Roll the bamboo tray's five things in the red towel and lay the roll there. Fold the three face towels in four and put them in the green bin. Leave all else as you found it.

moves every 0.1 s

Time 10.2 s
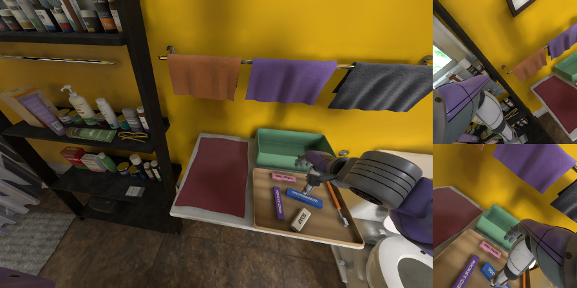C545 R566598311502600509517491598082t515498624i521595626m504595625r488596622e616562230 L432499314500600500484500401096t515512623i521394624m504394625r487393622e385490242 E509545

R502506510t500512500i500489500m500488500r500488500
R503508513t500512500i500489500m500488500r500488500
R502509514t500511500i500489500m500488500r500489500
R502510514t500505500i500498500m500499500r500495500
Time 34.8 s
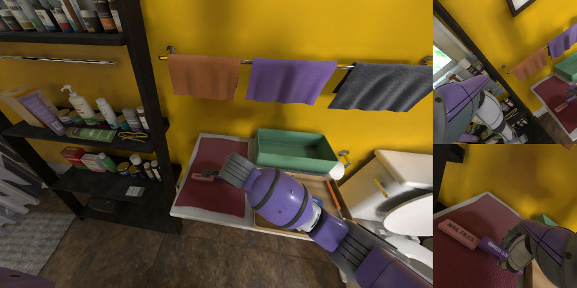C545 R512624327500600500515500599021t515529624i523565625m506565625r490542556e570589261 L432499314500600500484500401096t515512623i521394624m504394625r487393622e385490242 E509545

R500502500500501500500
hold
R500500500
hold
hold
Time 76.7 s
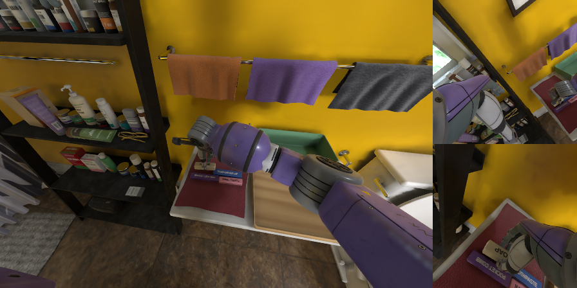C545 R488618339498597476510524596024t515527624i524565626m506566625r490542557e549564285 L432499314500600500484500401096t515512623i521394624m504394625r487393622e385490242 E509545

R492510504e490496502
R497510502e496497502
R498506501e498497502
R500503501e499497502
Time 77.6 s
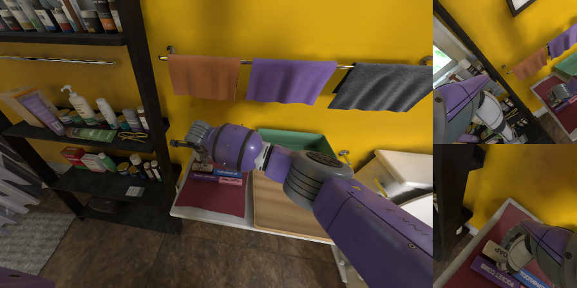C545 R486622337496597476513524596024t515527624i524565626m506566625r490542557e547561282 L432499311500600500483500401096t515512623i521394624m504394625r487393622e385489239 E509545

R501501499500501500500
R501502499
R501503499
R501505498500501500500
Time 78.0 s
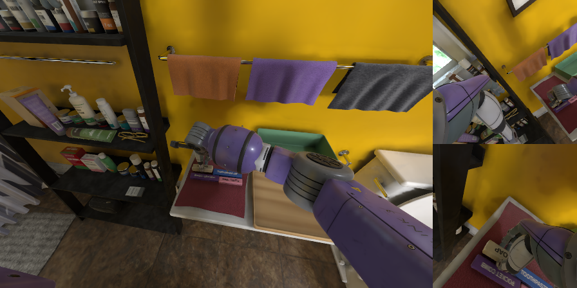C545 R486623337496597476514524596024t515527624i524565626m506566625r490542557e547562282 L432499311500600500483500401096t515512623i521394624m504394625r487393622e385489239 E509545

R502506498
R502505499
R501504500
R500503500
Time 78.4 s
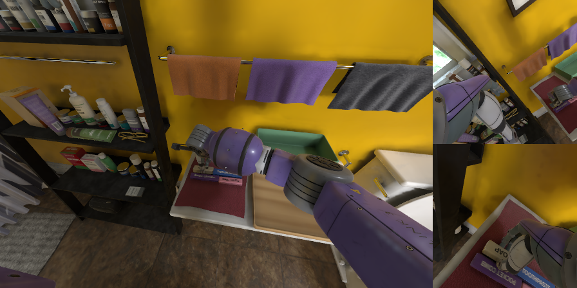C545 R487625336496597476515524596024t515527624i524565626m506566625r490542557e548563281 L432499311500600500483500401096t515512623i521394624m504394625r487393622e385489239 E509545

Rm500496499r500501499
R500501500
hold
hold
hold
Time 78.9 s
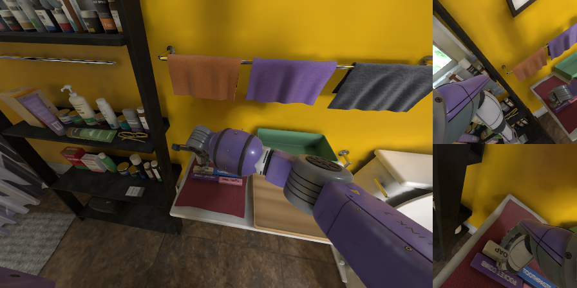C545 R487626336496597476515524596024t515527624i524565626m506566625r490543556e548564281 L432499311500600500483500401096t515512623i521394624m504394625r487393622e385489239 E509545

Rt501506499i499496499m500498500
Rt500499500i500499500m500499500
Ri500501500m500501500
Rt500499500i500502500m500502500
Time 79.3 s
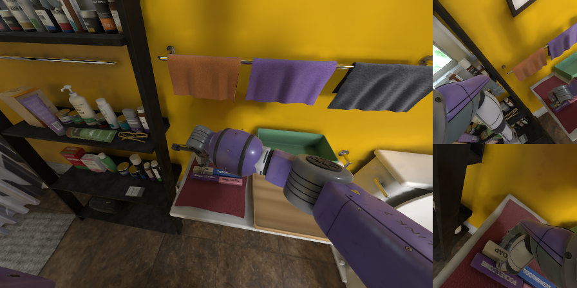C545 R487626336496597476515524596027t515525625i524566626m506567625r490543556e548564281 L432499311500600500483500401096t515512623i521394624m504394625r487393622e385489239 E509545

Rt500499500i500503500m500503500
Rt500498500i500503500m500503500
Rt500496500i500505500m500503500r500498504
Rr500497506
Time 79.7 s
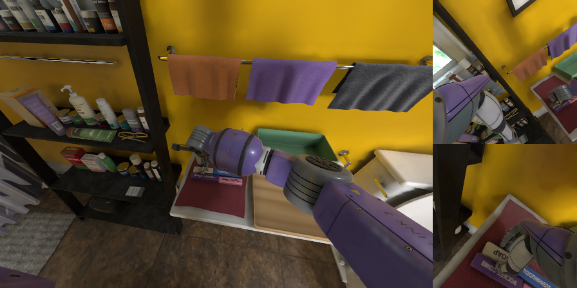C545 R487626336496597476515524596034t515522625i524571626m506571626r490542558e548564281 L432499311500600500483500401096t515512623i521394624m504394625r487393622e385489239 E509545

Rt500498500r500498508
hold
Ri500499500r500500504
hold
hold
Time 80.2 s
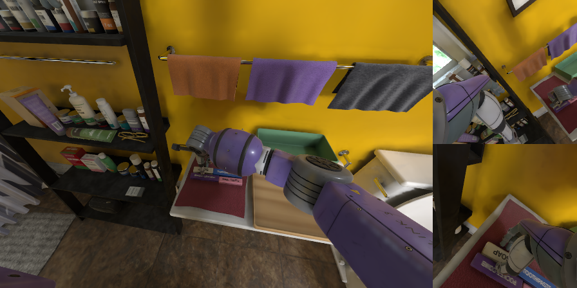C545 R487626336496597476515524596036t515521625i524572626m506571626r490540565e548564281 L432499311500600500483500401096t515512623i521394624m504394625r487393622e385489239 E509545

R500498500t500502500i500498500m500499500
R500494500
R502488499501500499500
R505484498502498499500
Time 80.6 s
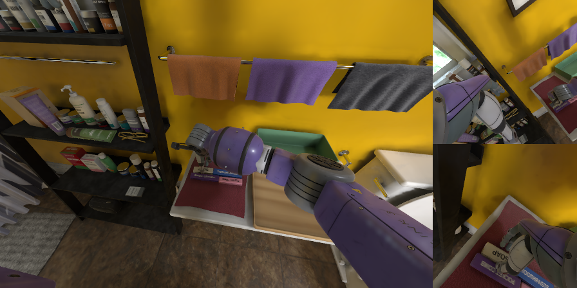C545 R487623336496597477515524596032t515523625i524570626m506571626r490540566e548563281 L432499311500600500483500401096t515512623i521394624m504394625r487393622e385489239 E509545

R511482496503495500500
R518483493503492500500
R524484490504490500500
R525487490503489500500e537493496
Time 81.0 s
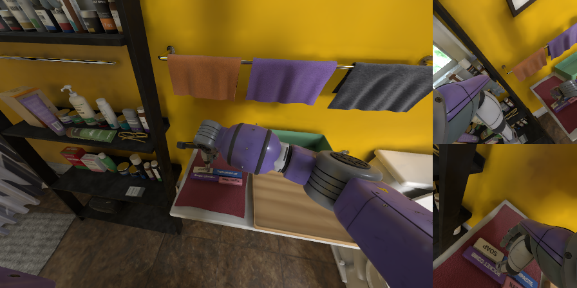C545 R494616333499598482505518598032t515523625i524570626m506570626r490540566e560561281 L432499311500600500483500401096t515512623i521394624m504394625r487393622e385489239 E509545

R520490492502491500500
R513494494501494500500
R505497497
R501499499
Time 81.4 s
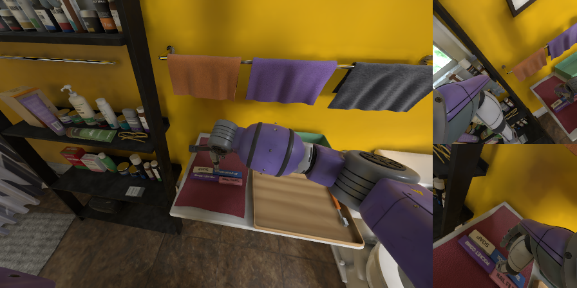C545 R499614335500599484495516599032t515523625i524570626m506570626r490540566e568560284 L432499314500600500484500401096t515512623i521394624m504394625r487393622e385490242 E509545

hold
hold
R505500499501498500500t500501500m500499500
R511500498501496500500
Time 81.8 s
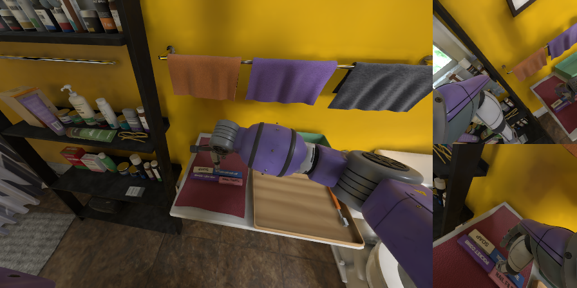C545 R500614334501599485493515599032t515524625i524570626m506570626r490540566e569560283 L432499314500600500484500401096t515512623i521394624m504394625r487393622e385490242 E509545

R520501495501493500500
R528501493501490500500
R537500491501486500500e541493482
R544500490502484500500e546490477
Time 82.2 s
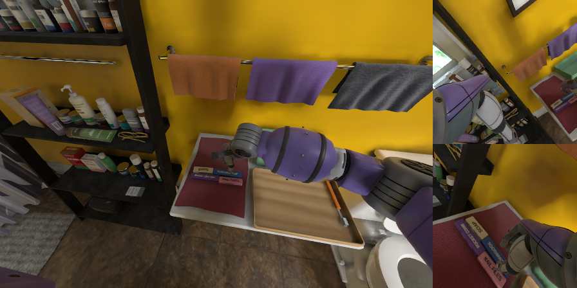C545 R511614332503599487480514597031t515524625i524570626m506570626r490540566e581559278 L432499314500600500484500401096t515512623i521394624m504394625r487393622e385490242 E509545

R548500489502483501500
R547500488502482501500
R547499489502482501500
R548500489501482501500
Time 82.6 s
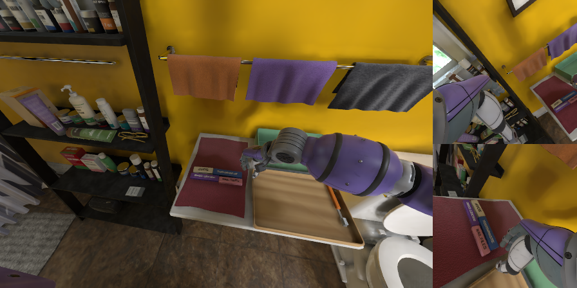C545 R533614327505600492453509588031t515524625i524570626m506570626r490540566e600555265 L432499314500600500484500401096t515512623i521394624m504394625r487393622e385490242 E509545

R549500489501483501500
R548500489501483501500
R549500488501482501500e524485469
R547500489501482502500e519487472
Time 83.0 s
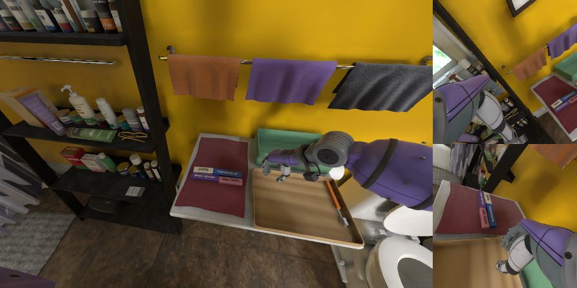C545 R552613318505600494435507576031t515524625i524570626m506570626r490540566e612548247 L432499311500600500483500401096t515512623i521394624m504394625r487393622e385489239 E509545

R548500489502482502500e516491473
R548501488501482502500
R548501489501482502500
R547500489501482502500
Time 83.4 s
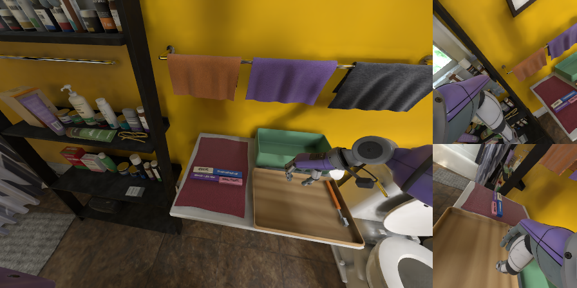C545 R574614317502600498416503554031t515524625i524570626m506570626r490540566e617546241 L432499314500600500484500401096t515512623i521394624m504394625r487393622e385490242 E509545

R547501489501482501500
R545501489501483501500
R541503491500485501500
R536506492500487501500
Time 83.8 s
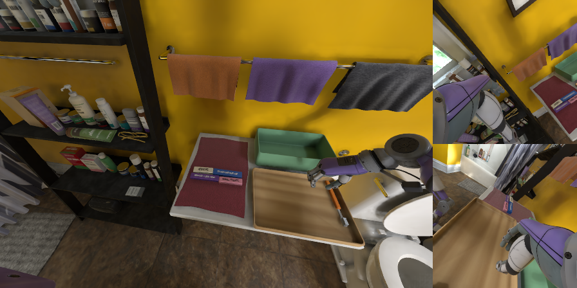C545 R592614313500600500406500533031t515524625i524570626m506569626r490540566e618547237 L432499314500600500484500401096t515512623i521394624m504394625r487393622e385490242 E509545

R528508494500490501500e498500506
R525510494500492500500e497502506
R522511495500493499500e497503507
R519512496499494499500
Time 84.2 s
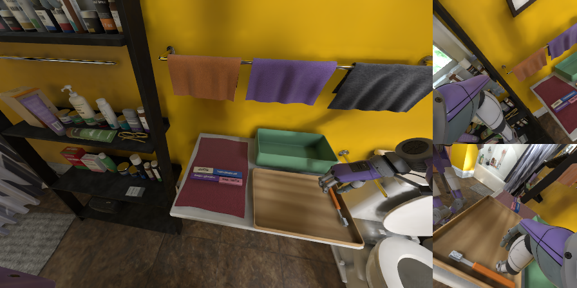C545 R603618306500600500402500522031t515524625i524570626m506569626r490540566e618548235 L432499311500600500483500401096t515512623i521394624m504394625r487393622e385489239 E509545

R517510497500495500500
R514508497500496500500
R510506498
R506503499500499499500
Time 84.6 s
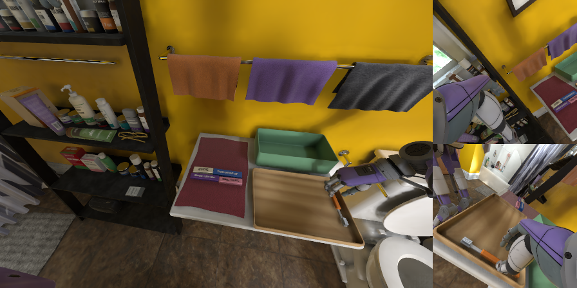C545 R608622309499600500401499517031t515524625i524570626m506569626r490540566e616550242 L432499314500600500484500401096t515512623i521394624m504394625r487393622e385490242 E509545

R502501500500499499500
R501501500
hold
hold
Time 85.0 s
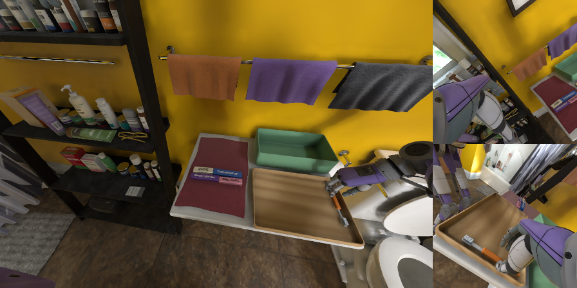C545 R608622309500600500401500516031t515524625i524570626m506569626r490540566e616550243 L432499314500600500484500401096t515512623i521394624m504394625r487393622e385490242 E509545

R498501500
R496502500
R494505501
R494506501
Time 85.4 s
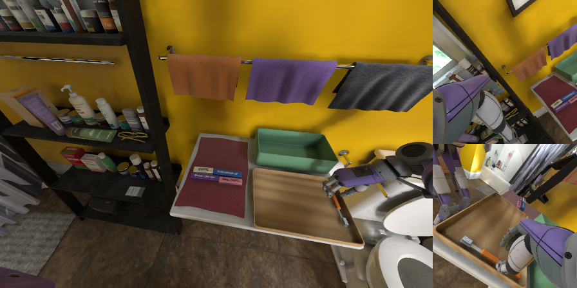C545 R607623309500600500401500516031t515524625i524570626m506569626r490540566e616551243 L432499314500600500484500401096t515512623i521394624m504394625r487393622e385490242 E509545

R495507501
R498507500
R499508500
R500507500
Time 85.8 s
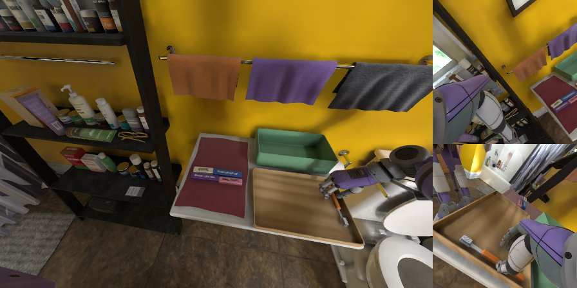C545 R605627310500600500401500516031t515524625i524570626m506569626r490540566e615552243 L432499314500600500484500401096t515512623i521394624m504394625r487393622e385490242 E509545

R498505501
R496503501
R495503501
R494503500
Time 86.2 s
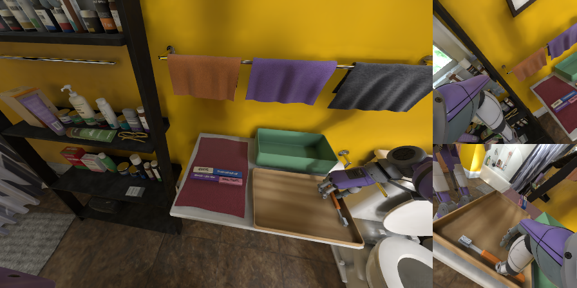C545 R605626306501600500401501517033t515522625i524570626m506569626r490540566e615552239 L432499311500600500483500401096t515512623i521394624m504394625r487393622e385489240 E509545

R495503500t500503500
R496504500t500505499i500499499
R498505500t501507499
R500506500t501509499
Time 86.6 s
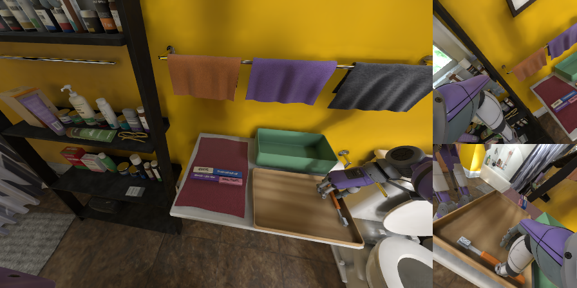C545 R605626306501600500401501517035t515519625i524569625m506569626r490540566e615552239 L432499311500600500483500401096t515512623i521394624m504394625r487393622e385489240 E509545

R500506500t501510499
R500507500
Rt500510499
hold
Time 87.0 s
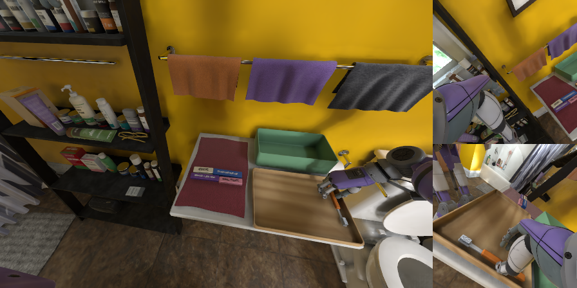C545 R606627306501600500402501517032t515523624i524569625m506569626r490540566e615552239 L432499311500600500483500401096t515512623i521394624m504394625r487393622e385489240 E509545

Rt500509499
Rt500509499
Rt500504500i500498501m500497500
Rt500501500i500496500m500495500
Rt500501500i500495500m500494500
Rt500501500i500494500m500494500
Rt500501500i500495500m500494500
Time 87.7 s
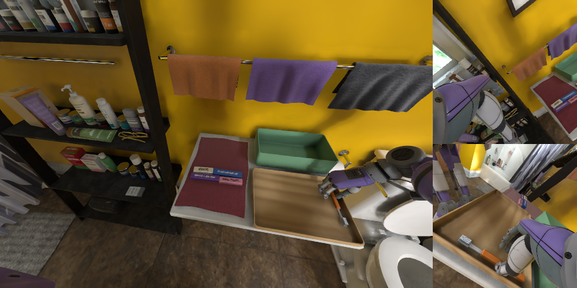C545 R605627306501600500401501517028t515521624i524564625m506563626r490540566e615552239 L432499311500600500483500401096t515512623i521394624m504394625r487393622e385489240 E509545

Ri500495500m500494500
Rt499501500i500494500m500494500
Ri500495500m500494500
Ri500494500m500494500
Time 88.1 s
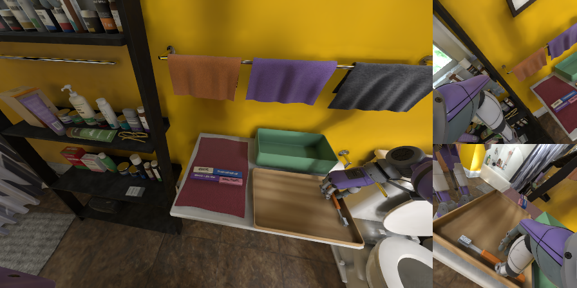C545 R605627306501600500401501517022t515520624i524558626m506556626r490540566e615552239 L432499311500600500483500401096t515512623i521394624m504394625r487393622e385489240 E509545

Ri500494499m500495499
Rt500503500i499499499m500499499
Rt500508499i499499499m500499498r500500499
Rt500509499i499500499m500499499r500500497
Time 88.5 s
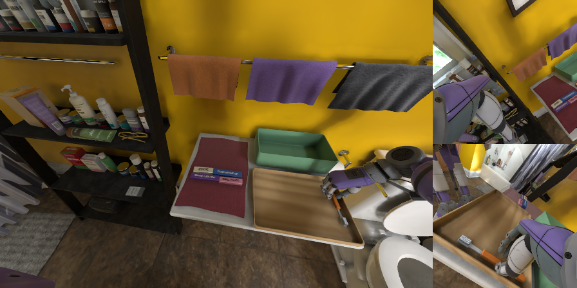C545 R605627306501600500401501517017t515521624i523553625m506552624r490540565e615552239 L432499311500600500483500401096t515512623i521394624m504394625r487393622e385489240 E509545

hold
Rr500500497
Rr500501497
hold
